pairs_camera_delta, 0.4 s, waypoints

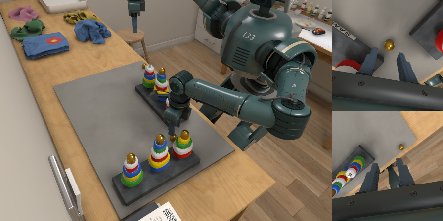R -138 -367 1016, -6 72 69, -11 -69 71, 35. L 31 65 837, -7 72 69, 48 -59 66, 40. Base. Camera 700, 6 -72 -69

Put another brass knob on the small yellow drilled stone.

R: position x=-6 y=-7 z=+8 rotation rx=-0.1 ry=-0.1 rz=+0.0 | L: position x=-2 y=+6 z=+10 rotation rx=-0.1 ry=-1.7 rz=-2.5 | base forward=+0 left=+0 turn_left=+0.0
